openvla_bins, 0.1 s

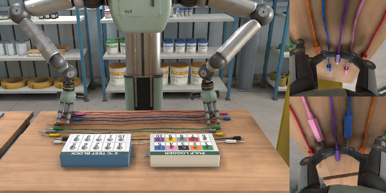R -392 106 1500, -9 95 29, -2 29 -96, 9, tips 0 -16 129, 23 97 134, 0 11 130, -23 97 134. L 330 101 1481, 14 95 28, 2 -29 96, 7, tips 0 15 127, 23 -89 140, 0 -10 130, -23 -89 140. Base. Camera 671, -2 -92 -38

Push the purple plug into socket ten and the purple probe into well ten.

135 119 117 125 133 119 0 128 129 127 128 128 128 128 128 128 128 128 128 122 119 118 124 120 136 0 128 128 127 128 126 128 128 129 127 128 128 128 128 128 128
